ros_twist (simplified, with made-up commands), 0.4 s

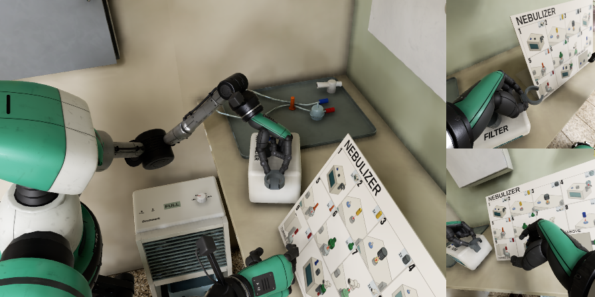R 500 -100 143, 26 81 -52, 96 -19 20, 28, tips 15 17 125, 15 76 125, 6 44 74, -10 40 66, -21 39 60. L 560 142 131, -14 -49 -86, -96 27 0, 8, tips 15 -31 124, 15 -63 126, 7 -45 63, -10 -42 56, -22 -42 51. Base. Camera 364 -643 867, 8 77 -64, 99 -15 -7

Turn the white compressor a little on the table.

right_twist: {linear: {x: 0.000, y: 0.000, z: 0.000}, angular: {x: 0.00, y: 0.00, z: 0.00}}
right_gripper: {position: 0.029}
right_thumb: {thumb_x: 0.000, thumb_y: 0.000, thumb_z: 0.000}
right_index: {index_x: 0.000, index_y: 0.000, index_z: 0.000}
right_middle: {middle_x: 0.000, middle_y: 0.000, middle_z: 0.000}
right_ring: {ring_x: 0.000, ring_y: 0.000, ring_z: 0.000}
right_little: {little_x: 0.000, little_y: 0.000, little_z: 0.000}
left_twist: {linear: {x: -0.019, y: 0.001, z: 0.000}, angular: {x: -0.01, y: 0.00, z: -0.12}}
left_gripper: {position: 0.000}
left_thumb: {thumb_x: 0.000, thumb_y: 0.000, thumb_z: 0.000}
left_index: {index_x: 0.000, index_y: 0.000, index_z: 0.000}
left_middle: {middle_x: 0.000, middle_y: 0.000, middle_z: 0.000}
left_ring: {ring_x: 0.000, ring_y: 0.000, ring_z: 0.000}
left_little: {little_x: 0.000, little_y: 0.000, little_z: 0.000}
cmd_vel: {linear: {x: 0.000, y: 0.000}, angular: {z: 0.000}}
